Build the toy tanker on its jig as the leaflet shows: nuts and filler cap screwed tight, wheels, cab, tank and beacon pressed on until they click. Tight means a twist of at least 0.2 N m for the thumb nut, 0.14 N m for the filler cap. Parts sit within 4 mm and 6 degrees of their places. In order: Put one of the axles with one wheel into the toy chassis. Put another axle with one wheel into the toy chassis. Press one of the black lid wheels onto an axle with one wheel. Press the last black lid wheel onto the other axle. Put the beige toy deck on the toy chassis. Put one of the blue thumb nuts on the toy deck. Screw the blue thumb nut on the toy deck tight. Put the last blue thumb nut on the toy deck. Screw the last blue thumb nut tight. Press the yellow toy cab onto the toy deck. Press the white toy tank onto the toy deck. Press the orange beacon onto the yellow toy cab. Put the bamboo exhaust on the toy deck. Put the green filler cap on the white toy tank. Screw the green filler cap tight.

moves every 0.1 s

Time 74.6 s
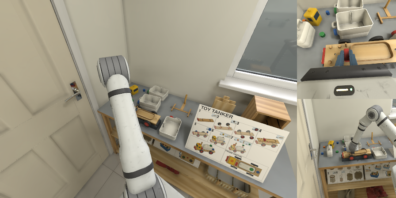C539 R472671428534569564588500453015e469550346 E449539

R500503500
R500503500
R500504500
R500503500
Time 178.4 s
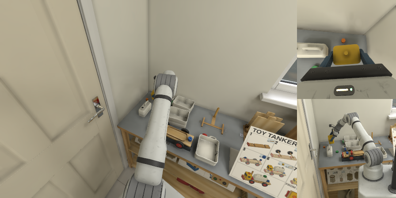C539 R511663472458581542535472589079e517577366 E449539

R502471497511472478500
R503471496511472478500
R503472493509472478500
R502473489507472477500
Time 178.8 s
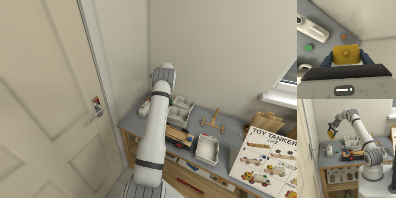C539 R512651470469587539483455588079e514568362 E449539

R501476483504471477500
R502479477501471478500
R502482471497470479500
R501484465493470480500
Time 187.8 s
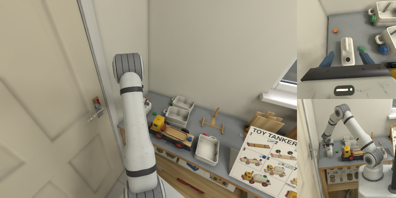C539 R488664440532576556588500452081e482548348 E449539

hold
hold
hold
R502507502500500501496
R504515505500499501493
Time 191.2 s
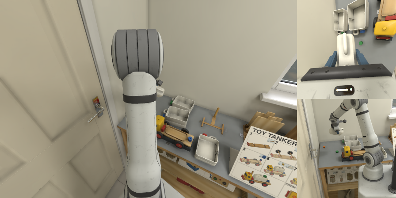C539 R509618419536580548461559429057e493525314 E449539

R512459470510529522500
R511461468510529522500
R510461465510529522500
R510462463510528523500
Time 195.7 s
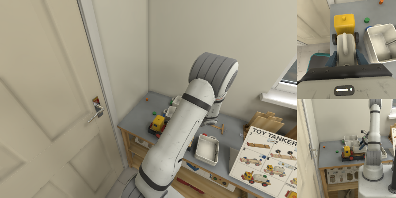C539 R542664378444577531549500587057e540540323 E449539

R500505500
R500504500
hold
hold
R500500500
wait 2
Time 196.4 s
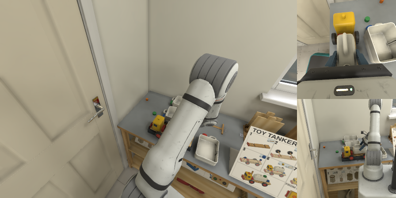C539 R542666378444577531549500587057e541541324 E449539

R500502500
R500504500
R500504500
R500504500
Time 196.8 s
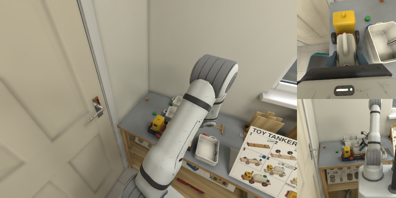C539 R542667378444577531549500587057e541542325 E449539

R500505500
R500506500
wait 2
R500503500
R500501500
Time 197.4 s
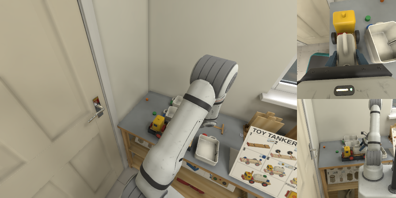C539 R542667378444577531549500587057e542542325 E449539

R500499501
R500497501
hold
hold
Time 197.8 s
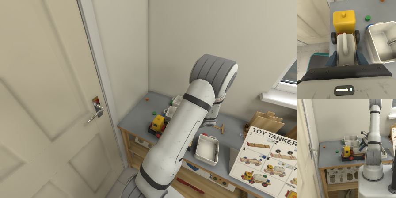C539 R542667378445577531549500587057e541542325 E449539

R500498500
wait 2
R500500500
R500501500500501500510
R501501500500501500500
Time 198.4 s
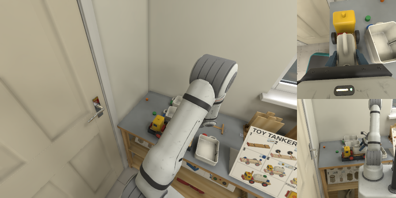C539 R541667378445577531549500587057e541542325 E449539

hold
R500500500
hold
hold
hold
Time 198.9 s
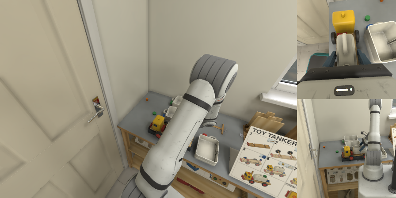C539 R542667378445577531550500587067e541542325 E449539

R503486498
R505471499500500500490
R506460508500501500500
R503459522500502500483
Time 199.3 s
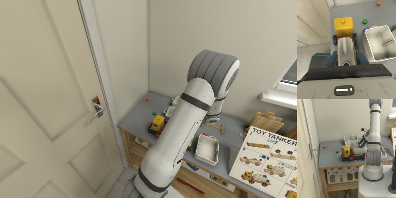C539 R544656379445577532550500586057e537537320 E449539

R497474541500504500500
R491493555500506501497
R487507562500507501500
R485514562501507500500
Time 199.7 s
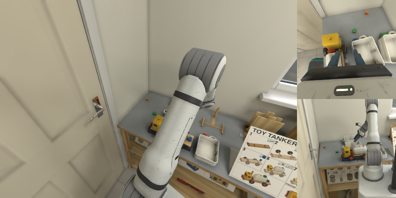C539 R540651400447577536557501582045e533539327 E449539

R483517560501507500500
R483519560501508500500
R482520560501508500500
R479519559501508500500
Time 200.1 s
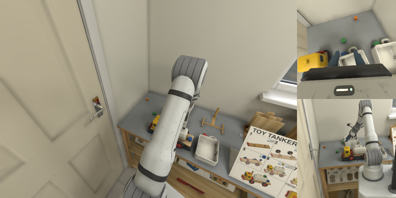C539 R533658427451577541565500576045e530550342 E449539

R476518557501508500500
R472516556501509500500
R469515554501509500500
R466514552501509500500
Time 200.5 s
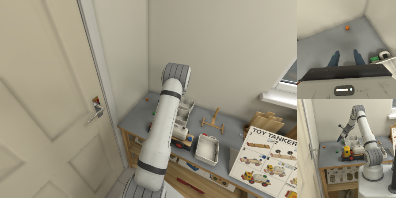C539 R522664448456577546573500569045e523561355 E449539

R463512549501509500500
R462510545501508500500
R465509540501507500500
R470509535500507500500
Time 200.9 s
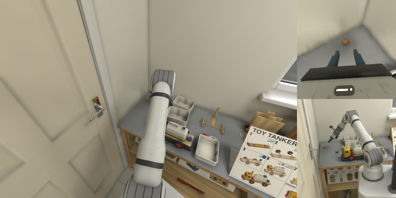C539 R505669470462577552581500559045e513572365 E449539

R476511529500506500500
R481514522501504500500
R488515514
R495513508
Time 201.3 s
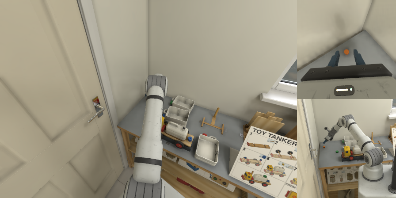C539 R496675480465577554584500554045e507581370 E449539

R498508503
R499503501
R500501500
hold
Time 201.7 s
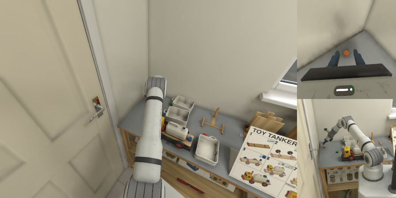C539 R495677481465576554584500554045e507583371 E449539

hold
R500500500
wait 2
R498508501500501500496
R496515503500501499492
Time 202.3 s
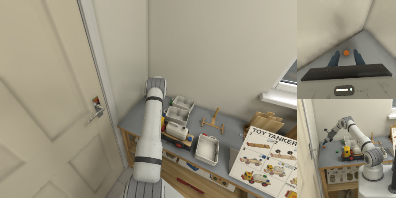C539 R495680482466577555585500553045e507584371 E449539

R495519504
R496519505500500500491
R497517505
R497515504
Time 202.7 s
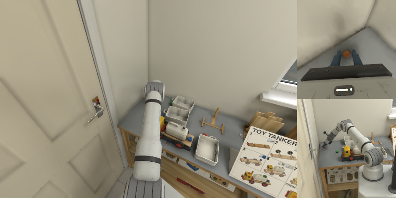C539 R493687483466577554585500553035e506591374 E449539

R498510503
R499507502
hold
R500502500500500500476
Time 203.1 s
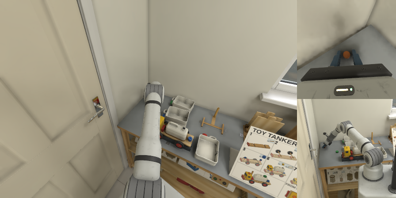C539 R493690485466577555585500553035e505595375 E449539

hold
R500500500
hold
hold
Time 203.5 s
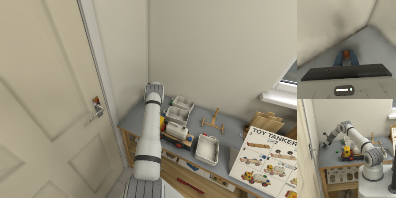C539 R493690485466577555585500553022e505595375 E449539

hold
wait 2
R500487498
R502475494500499500500
R505471480
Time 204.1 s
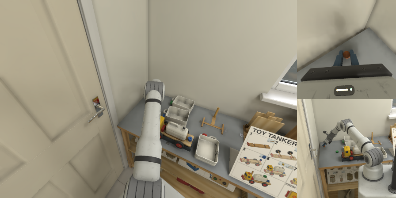C539 R493684482466577555584499554022e506590373 E449539

R509475465499498500500
R511477455499497500500
R513479449500496500500
R514480445500496500500
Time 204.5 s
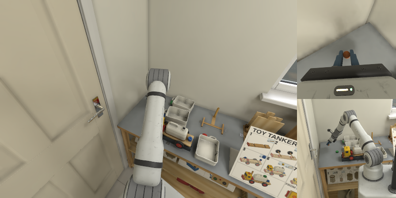C539 R498675466464576554583499556022e509569364 E449539

R514480444499495500500
R514480444499495500500
R513480445499496500500
R514480445499496500500
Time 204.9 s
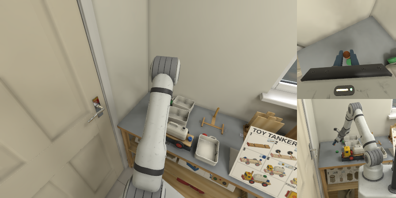C539 R505665439461577551579499562022e513552351 E449539

R514480445499496500500
R514480445499496500500
R513480445499495500500
R513481447500496500500
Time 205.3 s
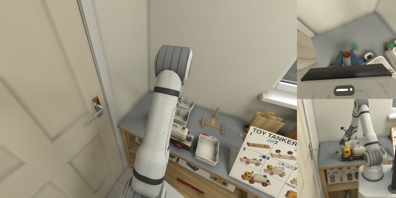C539 R510657418458577549575499566022e516539335 E449539

R512482451500496500500
R510484456499496500500
R510487461499497500500
R509492467499497500500
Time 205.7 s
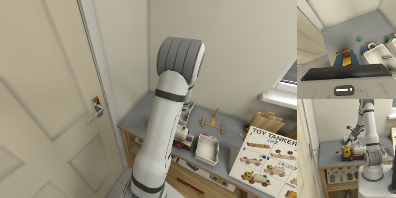C539 R516650396456577547572499569022e517530321 E449539

R507498473
R504505484
R502510494
R501508499
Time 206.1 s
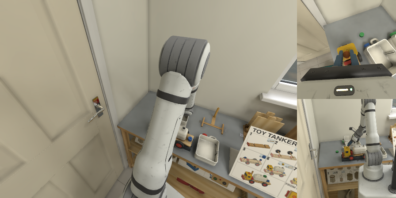C539 R517651390455577546571500570022e519529318 E449539

R500504500
R500501499
hold
hold
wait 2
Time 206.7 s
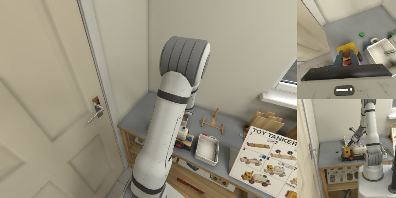C539 R517652390455577546571500570022e519530319 E449539

R496501505500499500500
R492501509
R491503510500499500500
R493504508
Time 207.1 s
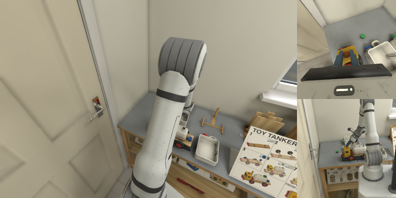C539 R515653393455577545570500571022e518530321 E449539

R496505505501500501500
R498505502
R499505500
R500504500
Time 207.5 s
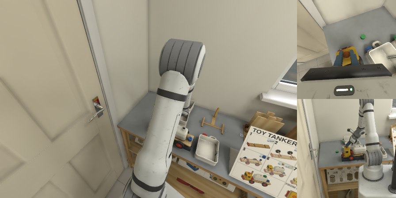C539 R513656394454576545570500571022e519532323 E449539

R500504500
R500503500
hold
hold
R500500500
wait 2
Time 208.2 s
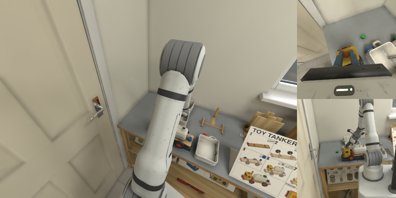C539 R513657394454576545570500571022e519533324 E449539

R500502500
R500504500
R500505500
R500506500
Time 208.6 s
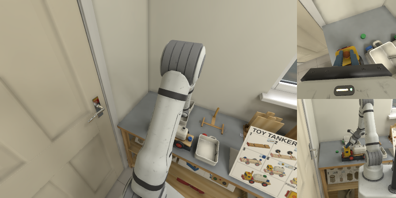C539 R513657395454576546570500571022e520533325 E449539

R500508500
R500510500
hold
hold
R499506500
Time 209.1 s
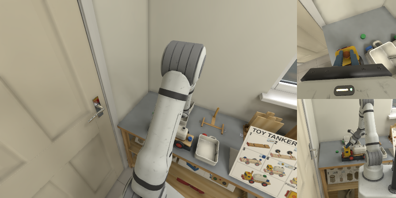C539 R514658395453575546570500571022e520533326 E449539

R499502500
R499500500
R499498500
hold
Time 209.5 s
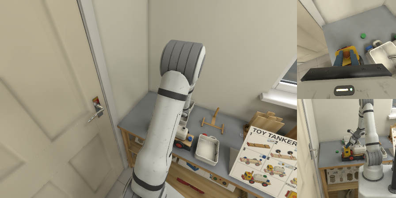C539 R513657394454576545570500571022e519533325 E449539

hold
hold
R500499501
R500500501500500500510
hold
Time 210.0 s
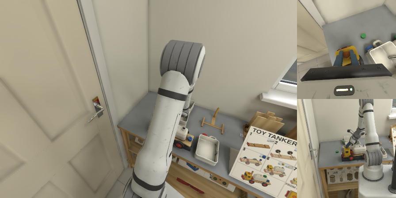C539 R513658395454577545570500571022e519533325 E449539

hold
hold
R500501500
hold
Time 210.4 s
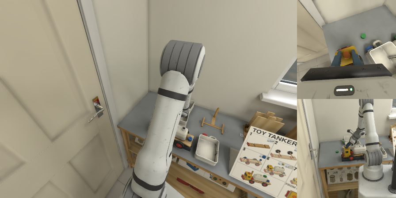C539 R513658395454577545570500571032e519533325 E449539

hold
hold
R503487498
R510476498500501500500
R526478502500505500500
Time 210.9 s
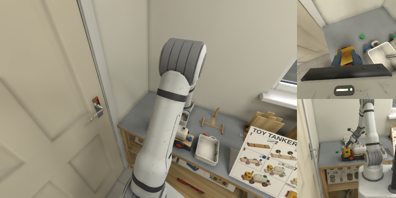C539 R515653394455577546571500571032e519531321 E449539

R543487509500510500500
R554495514500514500500
R558499515500515500503
R559501516500515500500
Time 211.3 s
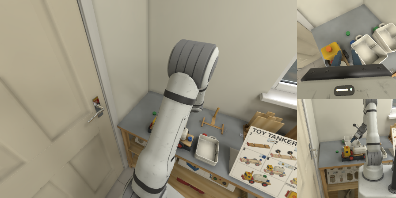C539 R537649399463576553582500557032e525532320 E449539

R560502517500515500500
R560502516500515499500
R559502516500515499500
R559502517500516500500
